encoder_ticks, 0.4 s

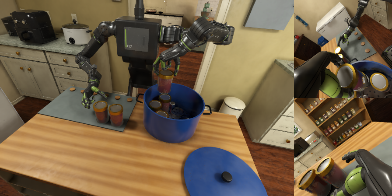R joints 6 45 -38 121 -20 -34 141, 480 -126 84, 53 79 -31, 83 -56 -1, 92, tips 15 -7 124, 24 100 126, 6 100 125, -10 41 66, -21 39 59. L joints 112 61 -97 96 130 -77 -50, 438 228 293, 0 0 -100, -7 100 0, 64, tips 15 -7 124, 23 -86 125, 6 -86 125, -10 -43 56, -22 -42 51. Torso joints 465. Base. Camera 1049 237 596, -79 -12 -60, -18 98 5
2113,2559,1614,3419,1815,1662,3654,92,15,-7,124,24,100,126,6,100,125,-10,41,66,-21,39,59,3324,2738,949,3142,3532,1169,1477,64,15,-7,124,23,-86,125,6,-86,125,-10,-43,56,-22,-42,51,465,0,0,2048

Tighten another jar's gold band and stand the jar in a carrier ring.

2192,2442,1575,3332,1808,1613,3611,92,15,-7,125,24,100,126,6,101,125,-10,40,65,-22,39,58,3400,2921,912,3215,3277,1249,1910,49,18,-40,119,21,-70,124,6,-71,123,-10,-44,56,-21,-42,51,465,0,0,2048
